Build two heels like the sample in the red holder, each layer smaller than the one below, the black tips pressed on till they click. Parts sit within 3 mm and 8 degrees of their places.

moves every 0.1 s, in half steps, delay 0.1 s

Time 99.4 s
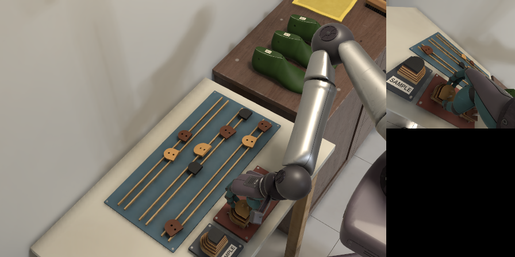C552 R515790413499600501421498561038t515520624i524573625m506574625r490543556l478542551e570711476

R502500499
hold
hold
hold
hold
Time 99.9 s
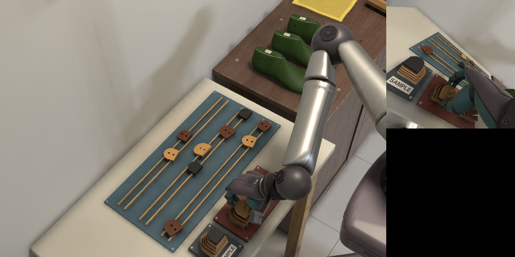C552 R515790413499600501421498561038t515520624i524573625m506573625r490543556l478542551e570711476

hold
Re489476494
Re474442484
Re465416477
Re459402467
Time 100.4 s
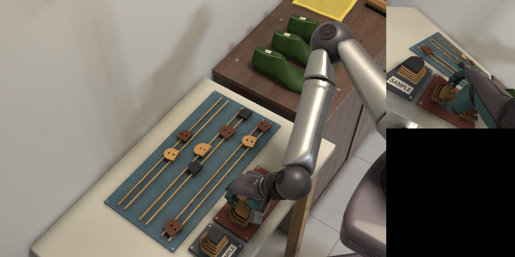C552 R515790413499600501421498561038t515520624i524573625m506573625r490543556l478542551e569708475

Re458400461
Re457398451
Re457402446
Re459406439
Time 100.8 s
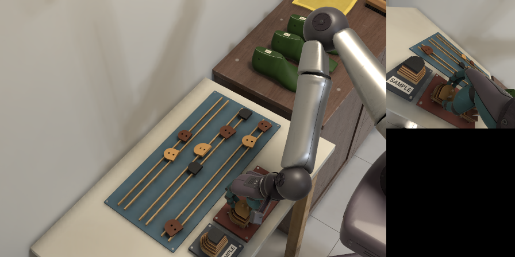C552 R515790413499600501421498561038t515520624i524573625m506573625r490543556l478542551e562692469

Rt501510498i499495499m500495499e464418441
R502498499t500502500i500499500m500499500e473438453
R502496499t500498500i500502500m500502500e485458467
R502496499t500497500i500504500m500504500e493476483
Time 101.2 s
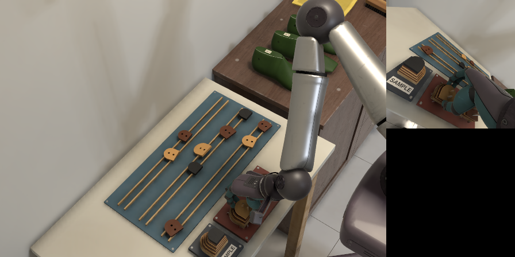C552 R515790413499600501421498561040t515519625i524573625m506573625r490543556l478542551e556679460

R503488501t500494500i500507500m500506500r500499501l500499501
R502474499m500505500r500499502l500498504
R500454504500496500500t500497500i500503500m500502500r500499505l500499503
R495436515498492501500r500499504l501499505
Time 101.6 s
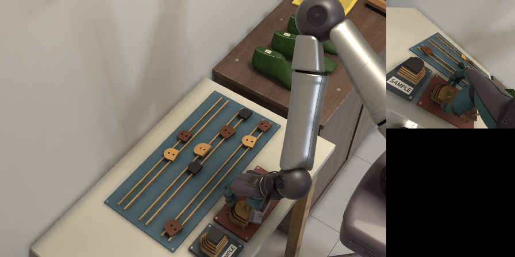C552 R515789413499600501421499561051t515513625i524580626m506580625r490542557l478540553e556675457

R487434533494480502500t500501500r500499506
R476458559491458504500r500499505l501499504e621442527
R463486581487438505500r500499504l500500502e630472545
R456508599483424507500r500500502l500500502
